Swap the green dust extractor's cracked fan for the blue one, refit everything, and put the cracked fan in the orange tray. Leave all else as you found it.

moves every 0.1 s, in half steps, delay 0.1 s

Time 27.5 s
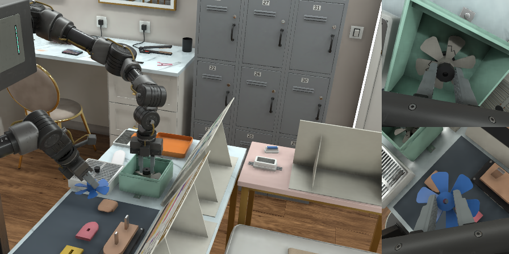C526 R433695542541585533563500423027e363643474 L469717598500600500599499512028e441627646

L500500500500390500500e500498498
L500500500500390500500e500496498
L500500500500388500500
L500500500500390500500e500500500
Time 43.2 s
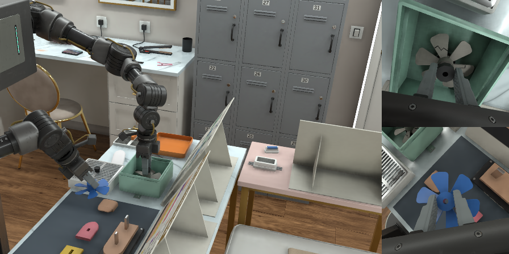C526 R433695542541585533563500423027e363643474 L469716598500600500518500598028e440627646

hold
hold
hold
L500500500498524500500
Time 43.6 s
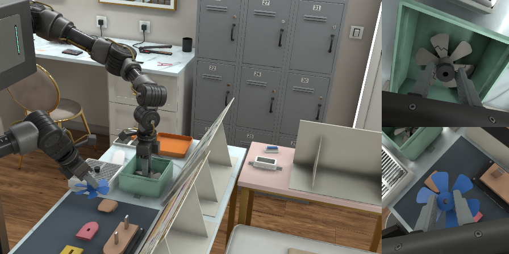C526 R433695542541585533563500423027e363643474 L469716598500600501518499598038e440627646

L500500500498566500500
L500500500500600500500e506476497
L500500500500612500500
L498498500500614500500
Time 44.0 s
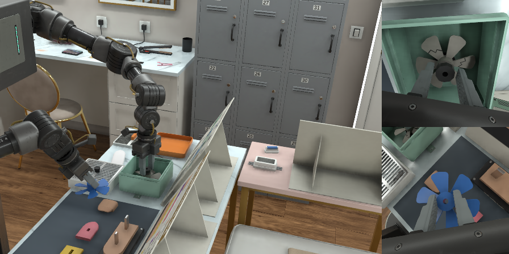C526 R433695542541585533563500423027e363643475 L469717598500600500562500578038e441625646

L500498500500612500500
L500498500500614500500
L500500500500614500500
L500500500500614500500e505470488
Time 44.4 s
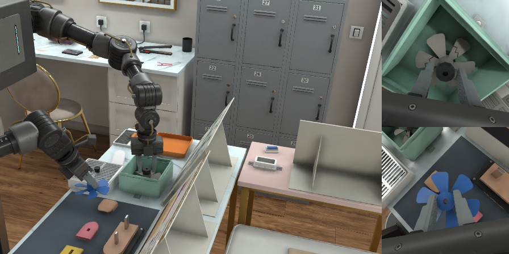C526 R433695542541585533563500423027e363643475 L469716598500600500600500510038e442621645

L500500500500612500500
L498498500500612500500
L498500500500612500500
L500500500500614500500
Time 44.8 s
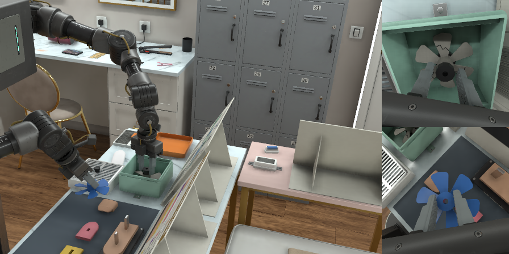C526 R433695542541585533563500423027e363643474 L469716598500600500577500436038e443615643

L502500502500614500500
L500498500498614500500e502488496
L500500500498612500500e502498502
L500500500500612500500e498498500
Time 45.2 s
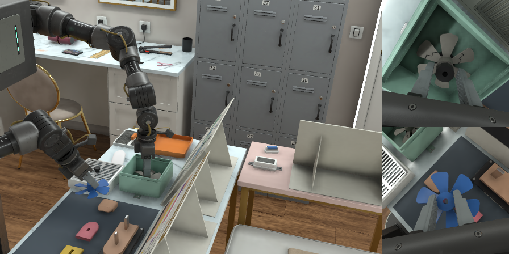C526 R433695542541585533563500423027e363643474 L469716598499600500497500400038e443611641

L500500502500614498500e500498502
L500498500500614500500e498500504
L500500500500614500500e500504500
L500500500500614500500e500504500
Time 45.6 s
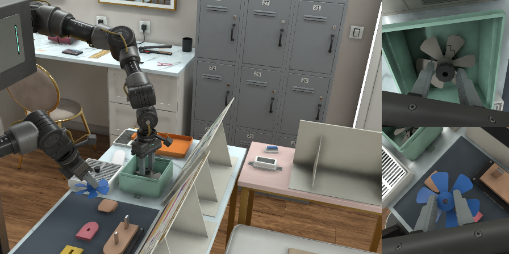C526 R433695542541585533563500423027e363643475 L469716598500600500426500433038e443611641

L500500500500612500500e500500500
L500500502500590500500e500500504
L500498500500548500500
L500500502500514500500
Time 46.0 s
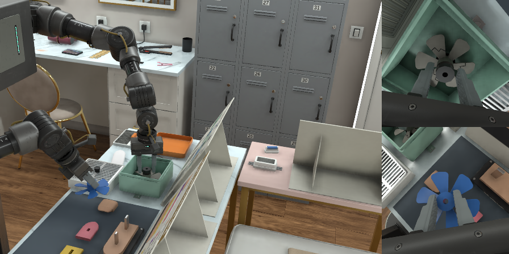C526 R433695542541585533563500423027e363643474 L469717598500600500401500485038e443611641

L500500500
L500500500500500500462
hold
hold
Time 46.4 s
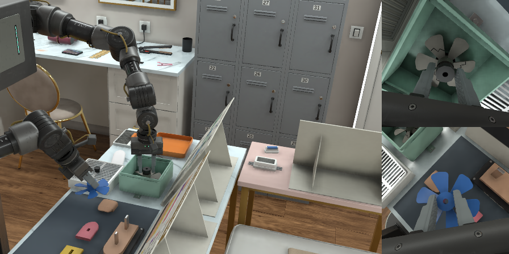C526 R433695542541585533563500423027e363643475 L469717598500600500401500487028e443611641

hold
L500500500500476500500
L500500500500436500500
L500500500498404500500
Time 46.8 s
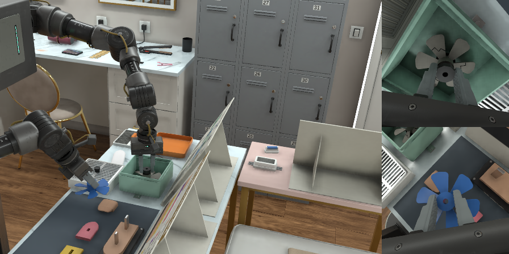C526 R433695542541585533563500423027e363643475 L469717598500600501403500476028e443612641

L500500500498394500500
L500500500500394500500
L500500500500392500500
L500500500500392500500
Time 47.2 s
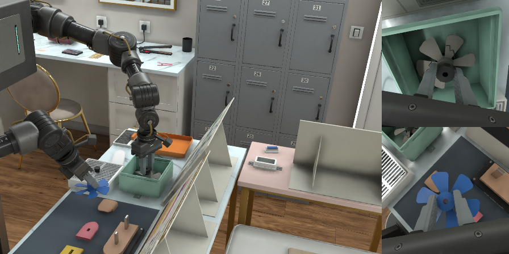C526 R433695542541585533563500423027e363643475 L469716598500600500445500417028e443617644

L500500500500392500500
L500500500500392500500
L500500500500392500500
L500500500500392500500
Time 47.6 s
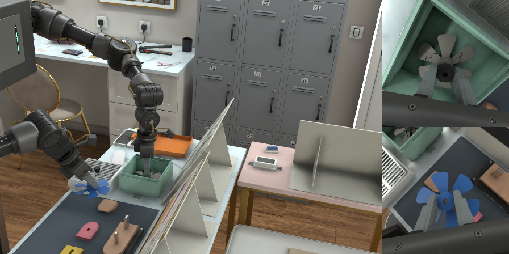C526 R433695542541585533563500423027e363643475 L469716598500600500517500402028e442622645

L500498500500392500500
L500500500500392500500
L500500500500392500500e498508502
L500498500500392500500
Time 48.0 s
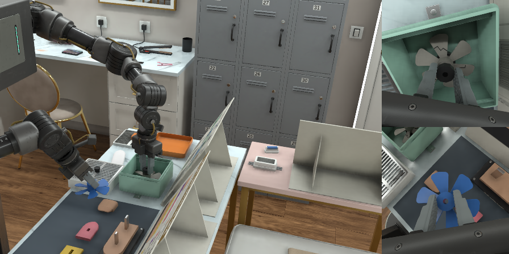C526 R433695542541585533563500423027e363643475 L469716598500600500586500448028e441627647

L500498498500392500500e500496498
L500496498500392500500
L500496498500392500500e502494496
L500494498500392500500e502494500
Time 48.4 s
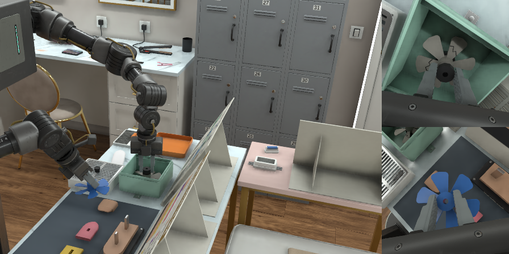C526 R433695542541585533563500423027e363643475 L469716598500600500599500512028e441627647

L500494498500392500500e502494500
L500494500500414500500e502492500
L500498500500454500500
L500500500
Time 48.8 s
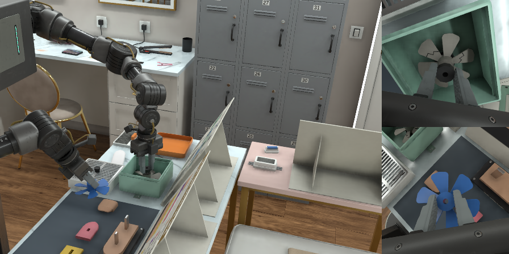C526 R433695542541585533563500423027e363643475 L469715598500600500571500570028e441626647

hold
hold
L500472500
L502444504500502500500e518452518
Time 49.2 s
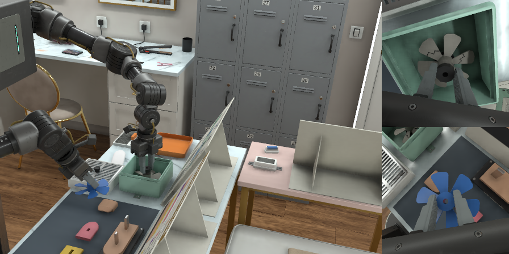C526 R433695542541585533563500423027e363643475 L469715598500600500569500572028e441626646

L505430516500510500500e526430528
L507438531500524502500e523428534
L512454549500558502500e520440546
L516472564500590502500
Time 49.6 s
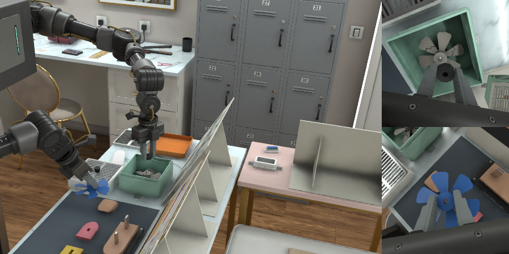C526 R433695542541585533563500423027e363643474 L470702602500600500578500563028e445614652

L519488576500606500500
L525494583500610500500
L524498585500608500500
L522500584500606500500
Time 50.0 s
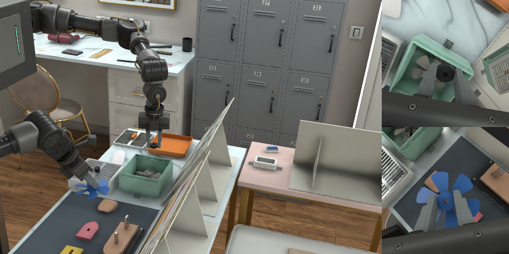C526 R433695542541585533563500423027e363643474 L475700617500600500600500495028e448607664

L519506574500602500500e504472545
L517518560500592500500
L512534541500560500500
L507554529500528500500
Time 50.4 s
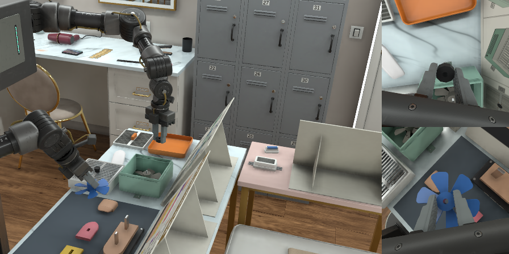C526 R433695542541585533563500423027e363643474 L478702631499600500575500433028e448602674

L505574514
L501588506
L500584500500500498500
L498572500
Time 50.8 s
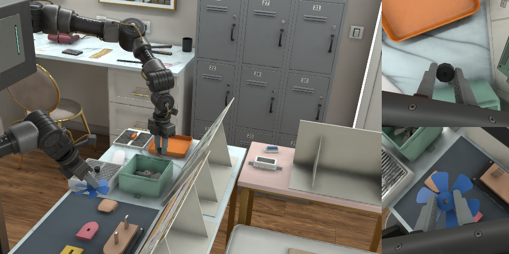C526 R433695542541585533563500423027e363643475 L479720634499600500570501429028e447614671

L498554500
L500540500
L500522500
hold
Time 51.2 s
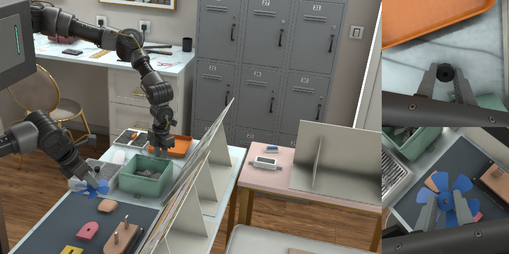C526 R433695542541585533563500423027e363643474 L479728634500600500570500429028e446620669

hold
hold
L500500500500500500517
hold
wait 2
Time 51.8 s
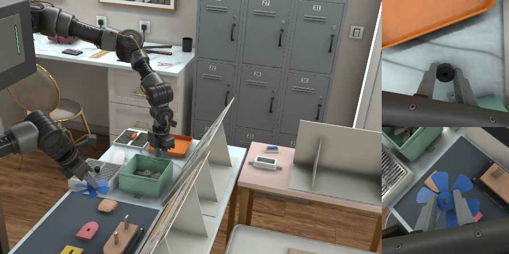C526 R433695542541585533563500423027e363643475 L479729634500600500570500429036e446621668

hold
hold
L500494500500502500500
L500466500496512498500
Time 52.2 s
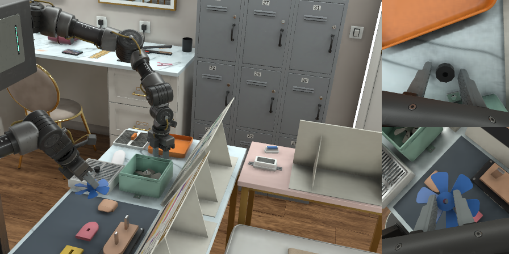C526 R433695542541585533563500423027e363643475 L479729634500600500570500428045e446620669

L502434500493528493500e514440541
L504414496489550487500e511418559
L501412492486568483507e506418563
L496422478486582477500e501434558
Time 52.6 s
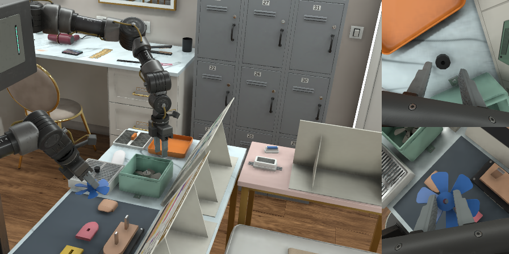C526 R433695542541585533563500423027e363643474 L480714633507599492544490411045e448607679

L492434459487588471500e495456554
L484458436489586469500e498484526
L481476420491582465500e500494502
L472492405495584461500
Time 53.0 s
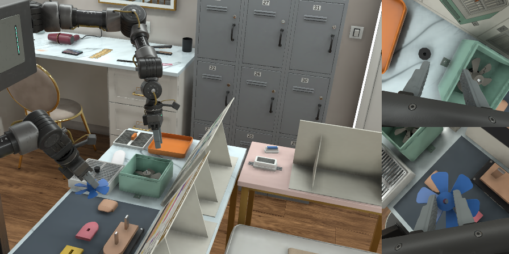C526 R433695542541585533563500423027e363643474 L477704624517596479490480403052e447601685

L469496395496586455500e503520472
L471500403498578456500
L477504420500564460500
L483516442501546470500e500530478
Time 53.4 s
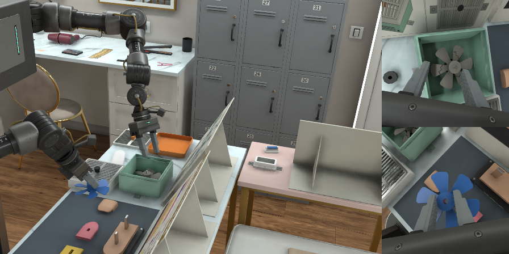C526 R433695542541585533563500423027e363643475 L472704602530588462431493428052e448604678

L486534461500532478500e495552488
L494552477499516488500e493560491
L499564492
L500560500500500500500
